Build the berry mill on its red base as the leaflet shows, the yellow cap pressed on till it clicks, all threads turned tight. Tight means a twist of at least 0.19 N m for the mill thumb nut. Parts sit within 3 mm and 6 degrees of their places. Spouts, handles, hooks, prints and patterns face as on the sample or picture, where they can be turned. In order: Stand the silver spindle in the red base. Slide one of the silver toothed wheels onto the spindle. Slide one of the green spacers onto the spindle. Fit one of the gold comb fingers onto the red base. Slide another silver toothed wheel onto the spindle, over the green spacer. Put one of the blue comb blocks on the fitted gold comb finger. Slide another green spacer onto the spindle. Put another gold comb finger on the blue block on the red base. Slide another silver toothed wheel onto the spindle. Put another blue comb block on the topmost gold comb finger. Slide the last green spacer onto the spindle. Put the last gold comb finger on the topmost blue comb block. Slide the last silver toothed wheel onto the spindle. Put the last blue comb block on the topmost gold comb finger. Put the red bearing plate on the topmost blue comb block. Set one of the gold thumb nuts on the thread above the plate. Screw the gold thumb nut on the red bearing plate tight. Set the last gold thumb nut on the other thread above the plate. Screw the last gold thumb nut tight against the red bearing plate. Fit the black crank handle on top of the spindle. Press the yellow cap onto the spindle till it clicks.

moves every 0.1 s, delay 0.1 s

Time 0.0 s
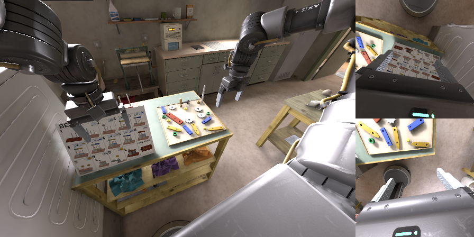C544 R561593370500600500590500544110e599501324 L445583315500600500410500456110e421482259 E474543

hold
R500497500 L500497500
R500490500e500491500 L500490500e500491500
R500482500e500482500 L500482500e500482500
R499475500e500476499 L500475499e500476499
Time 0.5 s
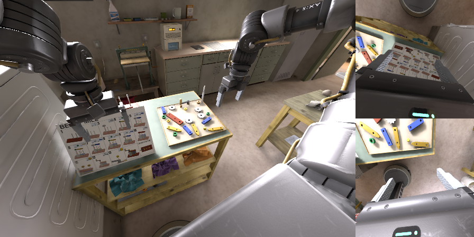C544 R561593370500600500590500544110e599502324 L445582315500600500410500456110e421483258 E474543

R500474499e499476499 L500474499e500476498
R500475499e500477499 L500476499e500477499
R500478500e500478500 L500478500e500478500
R500482500e500480501 L500482500e500480502
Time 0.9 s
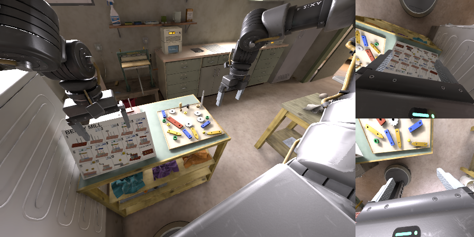C543 R561592370500600500590500544110e599502324 L445581315500600500410500456110e422483258 E474543

R500488500e500485502 L500488501e499484503
hold
L499500500
hold
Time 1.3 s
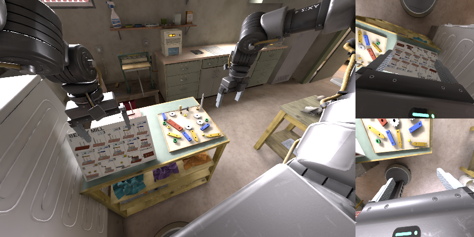C543 R561593370500600500590500544110e599501324 L445583315500600500410500456110e421482259 E474543

hold
hold
B500500497
B501500488
R500500500 B502500474
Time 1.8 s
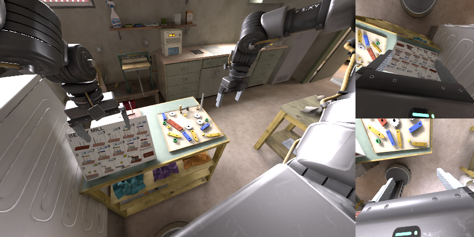C544 R561593370500600500590500544110e599501324 L445583315500600500410500456110e421482259 E474543

L502500500 B503500459
R503501500 B504500447
L503499501 B504500438
B505500430
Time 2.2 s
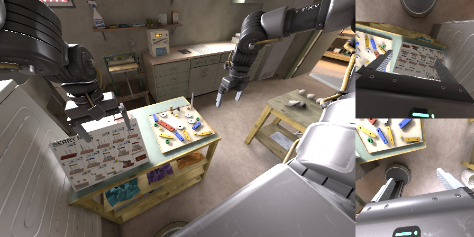C544 R561593370500600500590500544110e600501324 L445583315500600500410500456110e422482259 E474543

R501499499 B505500424
L500500499 B506500422
B506500424
B505500427
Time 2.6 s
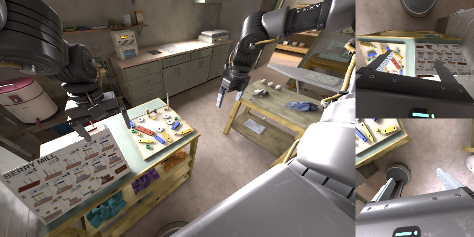C544 R562593370500600500590500544110e600501324 L445583315500600500410500456110e422482259 E474543

B505500431
B504500440
B504500449
B503500462
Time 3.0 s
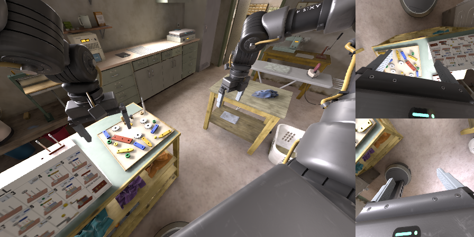C544 R562593370500600500590500544110e599501324 L445583315500600500410500456110e421482259 E474543

R498499500 L498500499 B502500475
R497500500 B501500488
R496500500 L497500498 B504500492
B511500484
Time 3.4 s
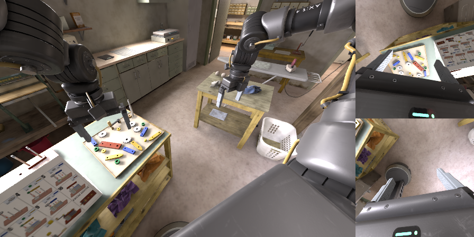C544 R561593370500600500590500544110e599501324 L445583315500600500410500456110e421482259 E474543

R500499501 L499500501 B520499469
R502501503 B527499455
L503501505 B535498444
R502503503 B540498436
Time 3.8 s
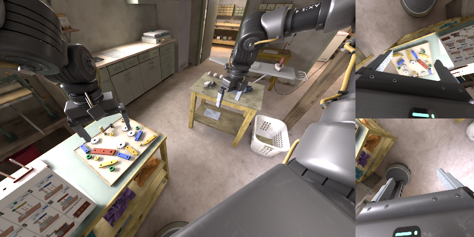C543 R561592371500600500590500544110e601501325 L445582315500600500410500456110e422482263 E474543

R501501500 B544497429
B547497424
R501499499 B548496423
L501500501 B547496424
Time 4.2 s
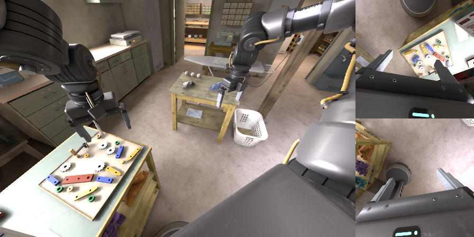C544 R562593370500600500590500544110e600501324 L445583315500600500410500456110e422482259 E474543

B545497428
B541497437
L500499498 B536498444
R499499498 B529498454
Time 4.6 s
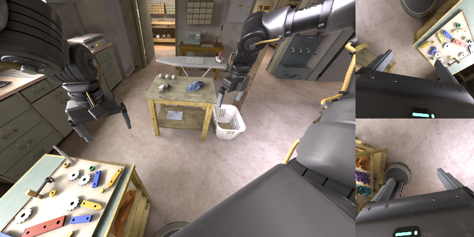C544 R562593370500600500590500544110e600501323 L445583315500600500410500456110e422482258 E474543

B521499467
R499498498 L499499496 B513499479
R499498498
R498498498
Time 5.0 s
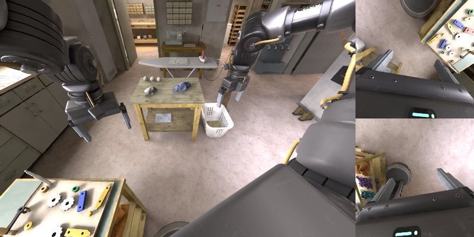C544 R561594370500600500590500544110e599501323 L445583315500600499410500456110e421482258 E474543

hold
hold
hold
hold
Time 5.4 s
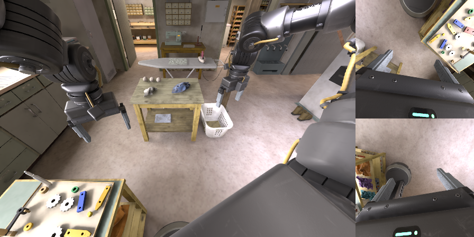C543 R561593370500600500590500544110e599501325 L445582315500600500410500456110e421482259 E474543

hold
hold
hold
E504500
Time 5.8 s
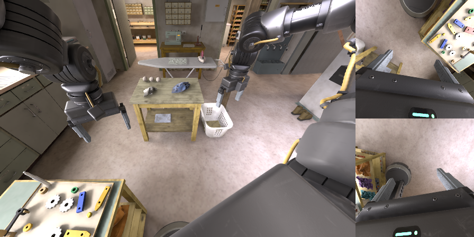C544 R561593370500600500590500544110e599501324 L445583315500600500410500456110e421482259 E474543

E521499
E549498
E583497
E614497
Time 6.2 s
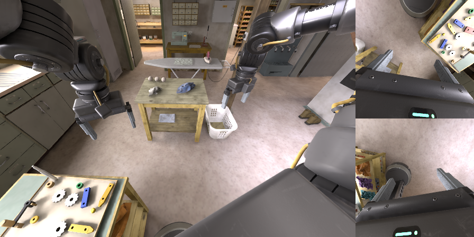C543 R571593365500600500593500537110e606501317 L451583318500600500407500463110e424482264 E478543

E636496
E645496
E639496
E622496
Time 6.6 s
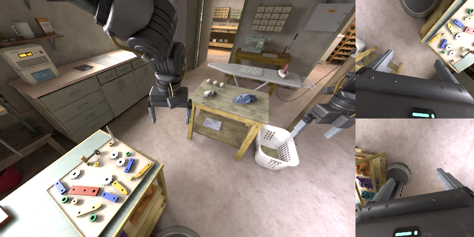C542 R629594312500600500599500486110e635502253 L502583331500600500401500514110e451483297 E508542

E592497
E556498
hold
hold
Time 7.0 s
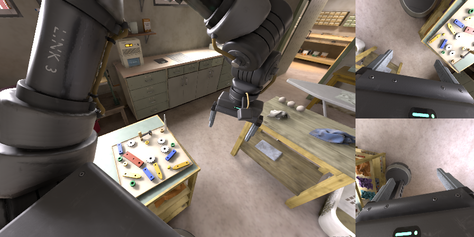C542 R653594248500600500584500445110e632502192 L545583320500600500416500555110e485483311 E533542

hold
hold
hold
hold
L495498507500496500460
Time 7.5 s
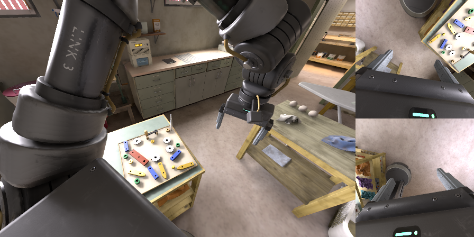C542 R653594242500600500582500442110e631502187 L549583318500600500418500558110e488483312 E535541

L490497516500492500460
L483502526500487500460e485504519
L478508533500484500460e482511530
L477513535500481500460e481516536
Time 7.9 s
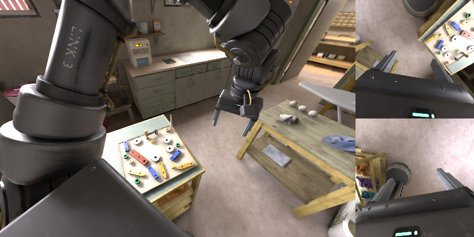C542 R653594243500600500582500442110e631502188 L544584326500600500411500546083e485483316 E535541

L478514535500480500460e481517534
L480514532500481500460e482519532
L480514530500481500471e481522533
L481514529501480500500e482522530
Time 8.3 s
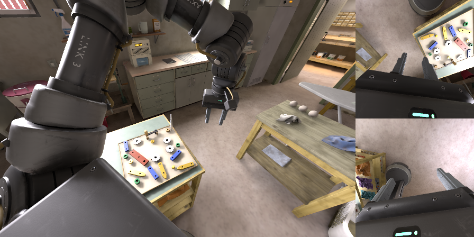C542 R653594242500600500582500442110e631502187 L535589340500600499402500519034e477491330 E535541

L482514529501480500500e484522527
L482514528500481500500e484522524
L482514527500481500500e484524523
L483514526500480500500e485524521
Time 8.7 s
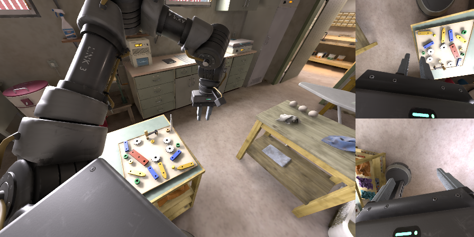C542 R653594242500600500582500442110e631502187 L527596352500600499400500491027e469500342 E535541

L483514526500480500500e487519516
L483514526500481500500e487518514
L484514525501481500500e487521515
L483515526501480501500e487521514
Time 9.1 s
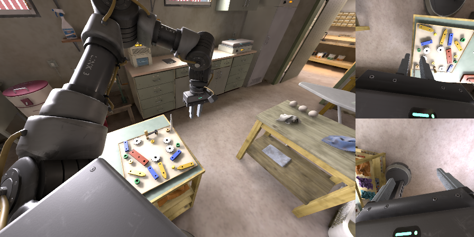C542 R653594242500600500582500442110e631502187 L520601363500600499407500463027e463509350 E535541

L483514526500480500500
L483514526500481500500
L484514525501481500500
L484515526501480500500
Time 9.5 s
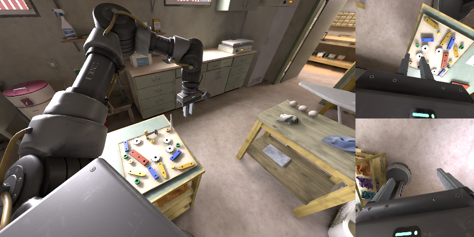C542 R653594242500600500582500442110e631502187 L513607374500600500422500438027e458517355 E535541

L484515525500481500500
L483516526500481500500
L483517527500481500500
L482517527500481500500
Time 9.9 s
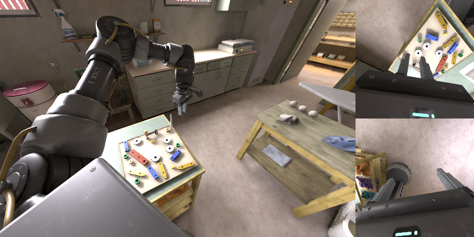C542 R653594242500600500582500442110e631502187 L506614385500600500442500418027e454523358 E535541

L482517527501480500500e494522508
L482518528501480500500e495523508
L482519529500481500500
L481520530500481500500
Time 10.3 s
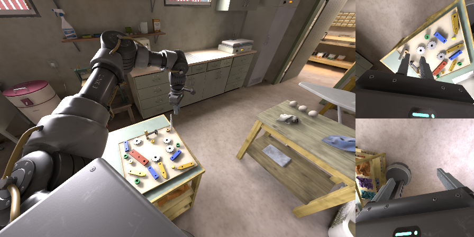C542 R653594243500600500582500442110e631502187 L499622397500600500469500405027e452532361 E535541

L481521529501481500500
L483521527501484500500
L485519523501487500500
L490516517500490500500
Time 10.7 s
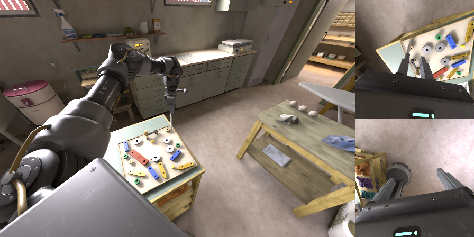C542 R653594242500600500582500442110e631502187 L491631409500600500493500400027e453540363 E535541

L494513510500493500500
L497507505501496500500
hold
hold
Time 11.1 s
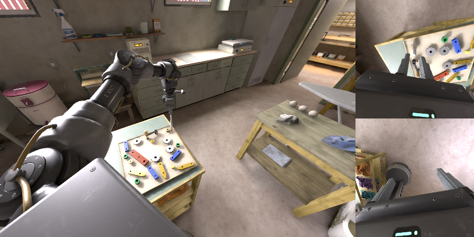C542 R653594242500600500582500442110e631502187 L489635413500600500503500400027e455545364 E535541

hold
L500510500
L501521500499501500500
L500534499e505530502
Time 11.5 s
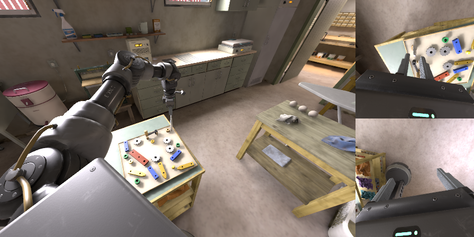C542 R653594243500600500582500442110e631502187 L489638413500600500503500400027e455546364 E535541

L501540500500501500500
L499538499
L500528500
L500520500
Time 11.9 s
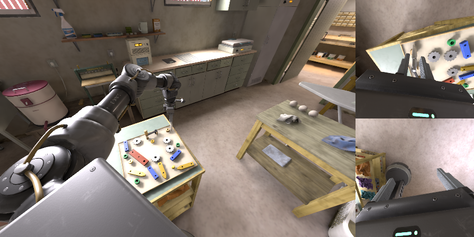C542 R653593242500600500582500442110e631502187 L489653412500600499501499400027e457557365 E535541

L500514499
L500508500
hold
hold
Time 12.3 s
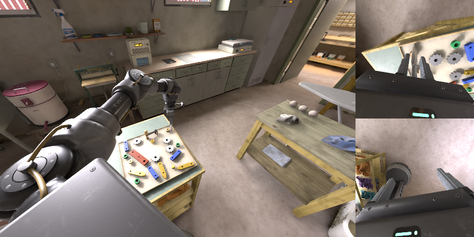C542 R653594242500600500582500442110e631502187 L489658413500600500501500400027e459562365 E535541

L499499499500500500473
hold
hold
hold
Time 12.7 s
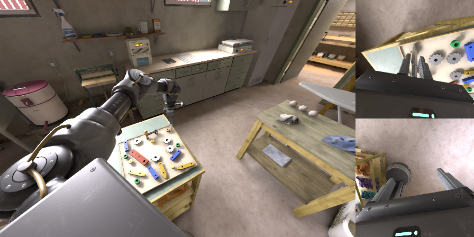C542 R653594242500600500582500442110e631502187 L489658412500600500501500400015e458562365 E535541

hold
hold
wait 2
L500490500
L500480500
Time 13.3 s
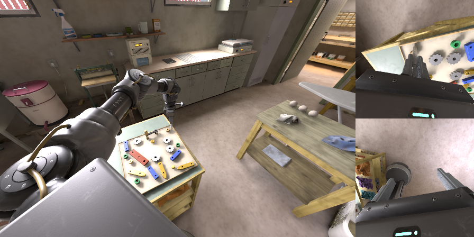C542 R653594242500600500582500442110e631502187 L489658412500600500501500400013e458562365 E535541

L496474500500499500500
L490474499500498500500
L474476499500495500500
L460479499500493500500
